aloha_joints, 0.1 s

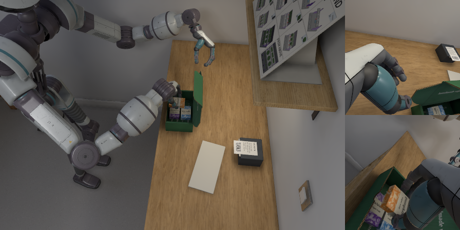R joints 64 21 -59 96 68 -67 -49, 659 132 977, 32 7 -94, -21 98 0, 51, tips 22 21 153, 30 92 155, 5 92 155. L joints 39 34 5 92 63 -85 39, 738 368 1063, -2 -75 -66, -94 -21 28, 36, tips 21 -30 153, 30 -86 155, 6 -86 154. Torso joints 547. Base. Camera 916 -831 2220, -16 56 -81, 96 28 0
[0.683, 0.589, 0.081, 1.597, 1.092, -1.490, 0.685, 0.30, 0.021, -0.030, 0.153, 0.030, -0.086, 0.155, 0.006, -0.086, 0.154, 1.112, 0.362, -1.035, 1.675, 1.185, -1.165, -0.857, 0.42, 0.022, 0.021, 0.153, 0.030, 0.092, 0.155, 0.005, 0.092, 0.155, 0.547, 0.000, 0.000, 0.000]

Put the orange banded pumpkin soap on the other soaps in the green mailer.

[0.683, 0.589, 0.082, 1.598, 1.092, -1.491, 0.685, 0.30, 0.021, -0.029, 0.153, 0.030, -0.086, 0.155, 0.006, -0.086, 0.155, 1.091, 0.343, -1.045, 1.604, 1.180, -1.124, -0.917, 0.30, 0.023, 0.039, 0.150, 0.030, 0.079, 0.153, 0.006, 0.085, 0.153, 0.547, 0.000, 0.000, 0.000]
